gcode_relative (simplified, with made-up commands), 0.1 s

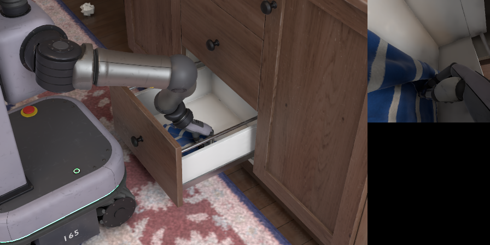R 465 -164 119, -8 -21 -97, 86 -51 4, 0, tips 12 35 105, 14 44 106, 6 36 62, -9 34 56. Camera -325 -1224 1402, 42 62 -66, 82 -58 -2

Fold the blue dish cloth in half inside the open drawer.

G91 G1 X-1.5 Y-0.5 Z1.6 A0.5 B0.9 C0.6 S0.0
M100 (thumb) 0.8 4.3 -1.9
M100 (index) 1.2 -4.7 -1.7
M100 (middle) 0.0 0.0 -1.0
M100 (ring) 0.0 0.0 -1.6
